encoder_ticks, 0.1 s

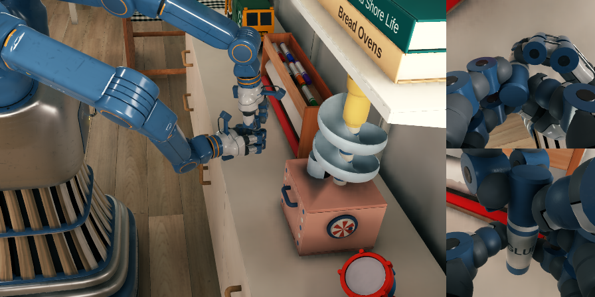R joints 33 89 19 85 129 62 -123, 628 -100 96, 93 38 -4, 38 -92 11, 18, tips 0 -20 115, 14 21 117, -16 20 117. L joints -36 93 -43 38 22 56 84, 623 -102 147, 18 5 -98, -45 -89 -13, 9, tips 0 16 114, 18 -16 117, -17 -15 117. Torso joints 50. Camera 372 -1107 805, 14 80 -59, 99 -15 3
2419,3065,2265,3012,3514,2754,650,18,0,-20,115,14,21,117,-16,20,117,1634,3107,1559,2479,2302,2686,3003,9,0,16,114,18,-16,117,-17,-15,117,50

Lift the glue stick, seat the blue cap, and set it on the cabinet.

2419,3066,2264,3011,3513,2752,653,3,0,2,100,14,2,106,-16,1,105,1633,3105,1559,2481,2302,2686,3002,10,0,17,114,17,-17,117,-17,-16,117,50
